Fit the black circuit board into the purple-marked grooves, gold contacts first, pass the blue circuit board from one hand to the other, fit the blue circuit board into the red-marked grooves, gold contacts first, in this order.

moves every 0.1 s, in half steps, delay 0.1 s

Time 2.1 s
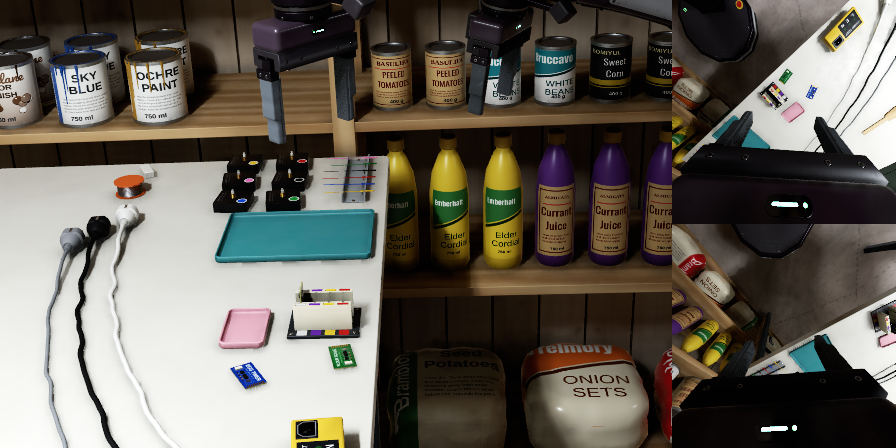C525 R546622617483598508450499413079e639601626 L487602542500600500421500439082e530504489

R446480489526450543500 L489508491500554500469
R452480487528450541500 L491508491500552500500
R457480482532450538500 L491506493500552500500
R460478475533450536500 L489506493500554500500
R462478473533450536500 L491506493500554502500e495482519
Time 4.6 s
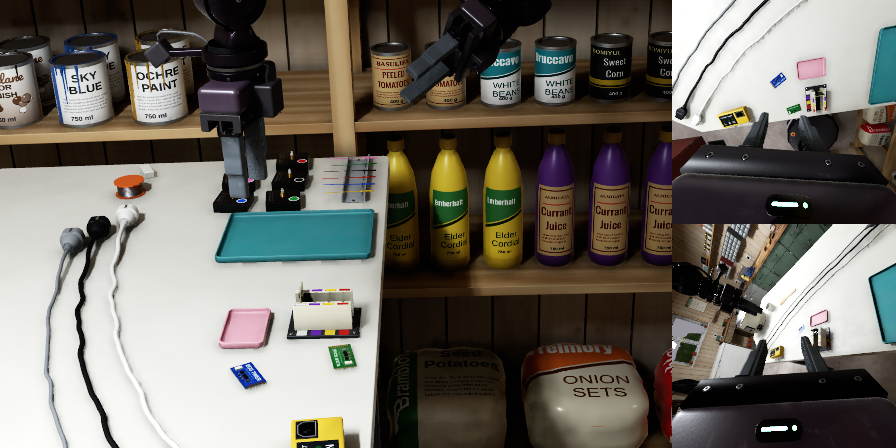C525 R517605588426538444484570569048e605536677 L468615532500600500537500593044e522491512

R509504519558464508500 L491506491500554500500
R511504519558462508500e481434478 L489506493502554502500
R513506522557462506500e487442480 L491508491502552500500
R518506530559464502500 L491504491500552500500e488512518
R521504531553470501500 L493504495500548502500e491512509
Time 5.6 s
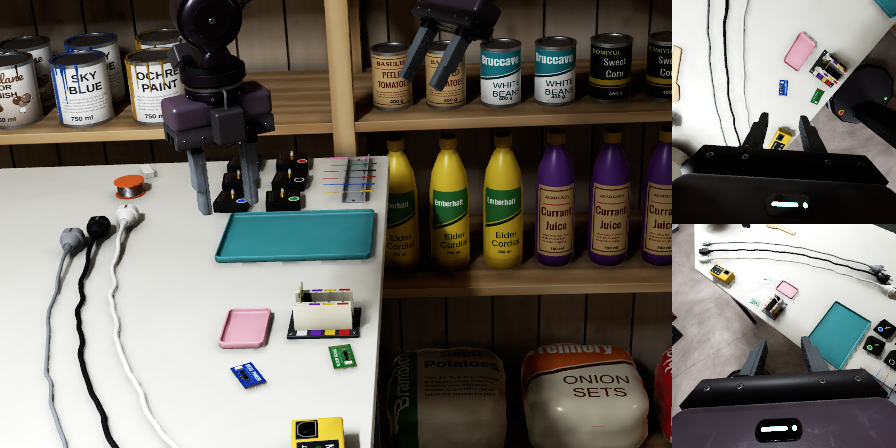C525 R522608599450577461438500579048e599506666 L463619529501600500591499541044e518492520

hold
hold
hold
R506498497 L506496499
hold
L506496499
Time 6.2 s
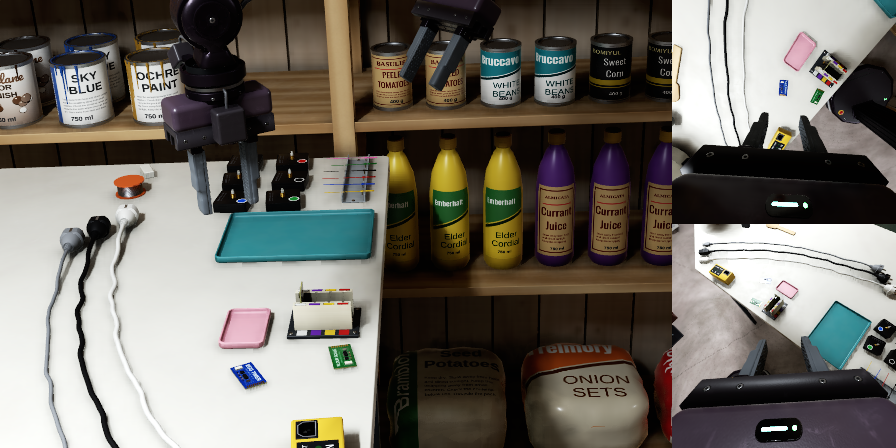C525 R522608598450577460438500579048e599505666 L463618529501600500591499542044e518492520

hold
R504498499
hold
R504504499 L504502501
R502514500e498518498 L504512501e496520503
R502524500e498530498 L502524500e496532503
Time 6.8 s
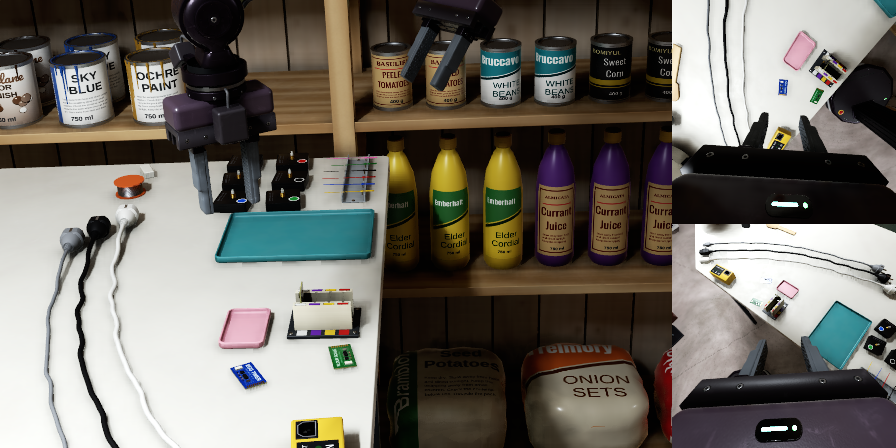C525 R522609598450577460438500579048e599507666 L463619529501600500591499542044e518493520

R504532499e498538498 L502532500e496540503
R504542501e496544499 L502540500e495546505
R504548501e496550499 L504548499e493552505
R502544500e496548499 L504544499e494550503
R502538500e496544499 L502538500e496546503
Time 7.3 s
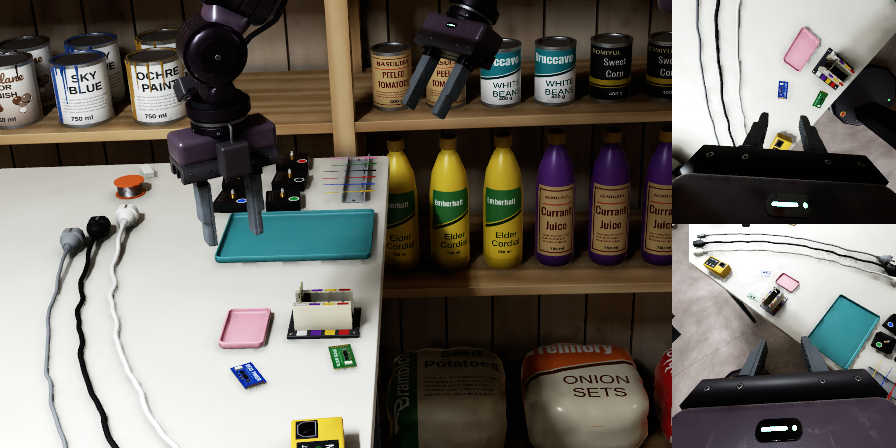C525 R522619598450577460438500579048e599516666 L463629529501600500591499542044e518503520

R502534500e498540498 L502532500e498542502
R504536501e498540498 L504534501e499542504
R504538501e498542498 L504536501e497544505
R502536500e498542498 L504536499e496544503
R502536500e498542498 L502536500e496544503
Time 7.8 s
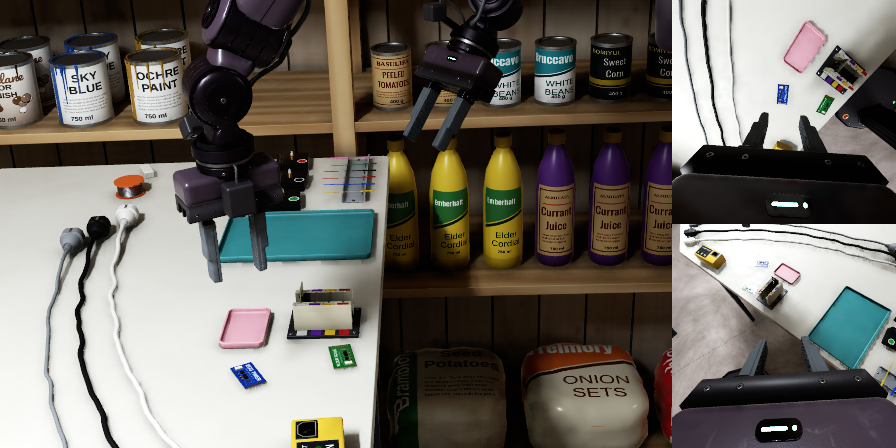C525 R522630598450577460438500579048e599527666 L463641529501600500591499542044e518514520

R504536499e498540498 L502534500e497542505
R504536499e498542498 L504536499e497542505
R502538500e498542498 L504536499e496544503
R502538502e498542498 L504536499e496544503
R504536501e498540498 L502534502e496542503
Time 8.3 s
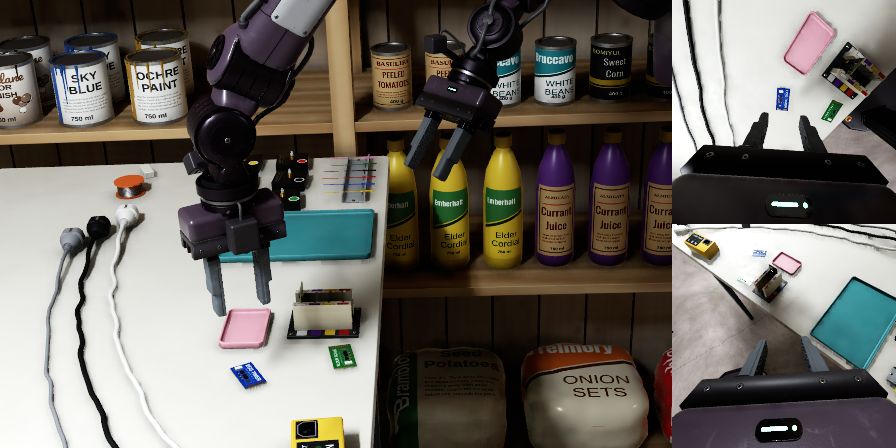C525 R522641598450577460438500579048e599538666 L463652529501600500591499542044e518525520

R504532499e498538498 L502532500e496540503
R502532500e498538498 L502532500e497540505
R502534500e498540498 L504534499e497542505
R502536502e498540498 L504534499e498542502
R502530502e500536498 L502528500e500538502
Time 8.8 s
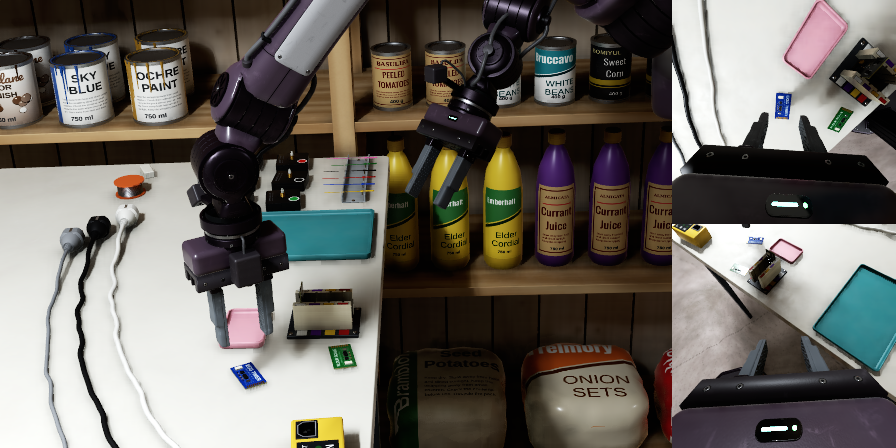C525 R522651598450577460438500579048e599549666 L463662529501600500591499542044e518535520

R504520499e502528498 L502520500e502532502
R504508499e500516498 L504508501
hold
hold
hold
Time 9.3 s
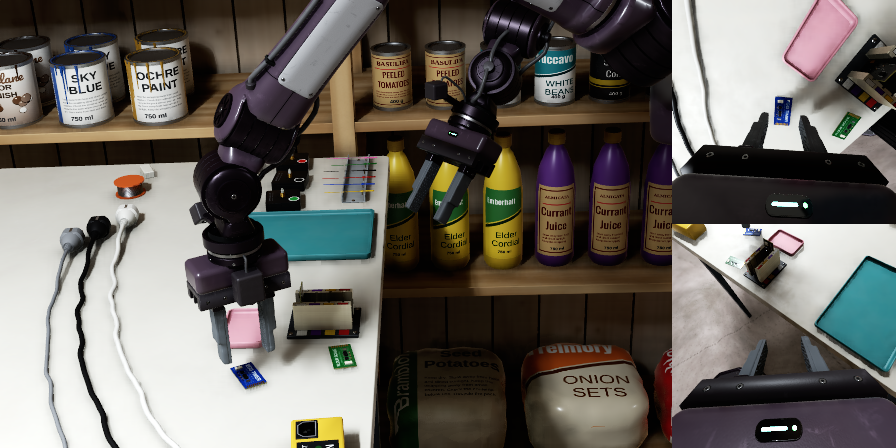C525 R522656598449577460438500579048e599554666 L463666529500600500591499542044e519540520

L502500500
hold
L502514498
L501538496498498502500
L501540496
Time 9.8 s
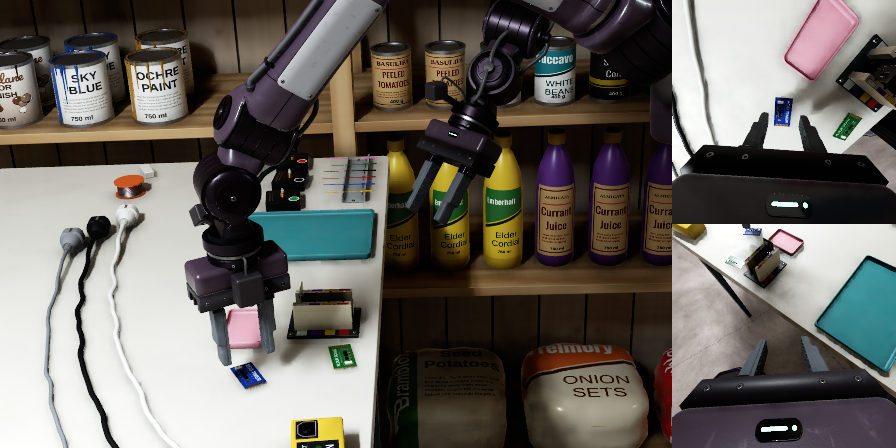C525 R522656598449577460438500579048e599554666 L463669529501600500591499542044e517544520

L502524500
L502510502
L502506502
L502506500
hold
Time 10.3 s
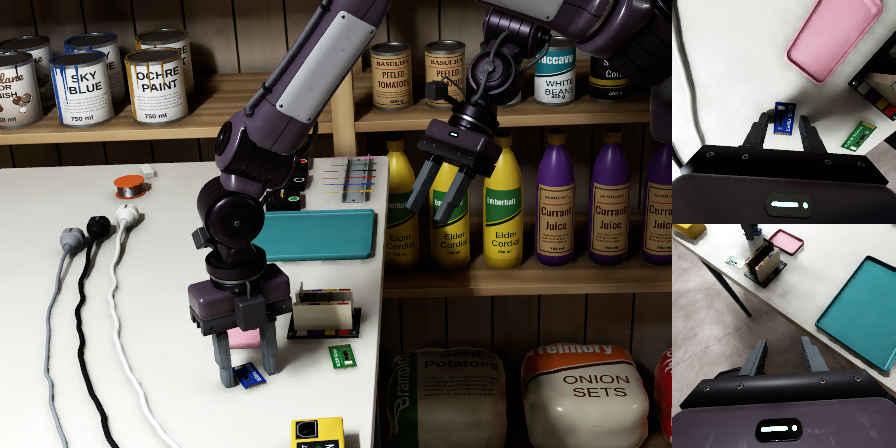C525 R522656598449577460438500579048e599554666 L463674528500600500590500543043e515546521

L502506500500500500500
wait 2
L502504500
L502500500500500500460
L502498500500500500460
L502498502500500500460
